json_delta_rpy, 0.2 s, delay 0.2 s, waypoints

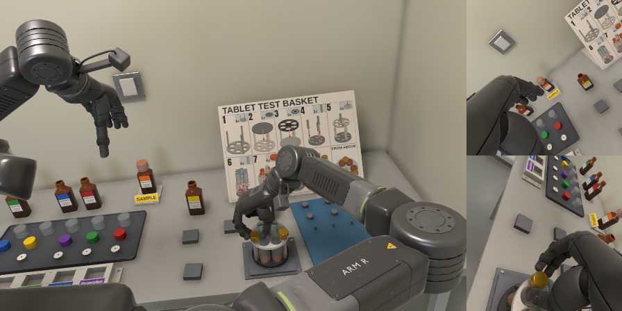R 459 -265 107, 0 0 -100, 25 97 0, 21, tips 15 28 124, 24 65 125, 6 64 125, -10 41 58, -22 40 52. L 438 -12 407, 0 0 -100, -100 0 0, 96, tips 15 12 123, 21 -106 124, 4 -106 125, -13 -107 122, -28 -104 102. Base. Camera -198 -300 721, 85 8 -51, 2 -99 -11

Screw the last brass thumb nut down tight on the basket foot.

{"right": {"position": {"x": 0.3, "y": 0.5, "z": 0.4}, "rotation": {"roll": 0.1, "pitch": 0.1, "yaw": 19.5}, "grip": 0.21, "thumb": {"thumb_x": -0.3, "thumb_y": 0.4, "thumb_z": -0.1}, "index": {"index_x": -0.4, "index_y": -0.3, "index_z": -0.1}, "middle": {"middle_x": 0.0, "middle_y": -0.4, "middle_z": -0.3}, "ring": {"ring_x": -0.1, "ring_y": 0.6, "ring_z": 0.1}, "little": {"little_x": 0.8, "little_y": 0.4, "little_z": -0.4}}, "left": {"position": {"x": 0.1, "y": 0.6, "z": 0.0}, "rotation": {"roll": 0.1, "pitch": 0.1, "yaw": -0.1}}, "base": {"forward": -0.2, "left": -0.3, "turn_left": 0.0}}
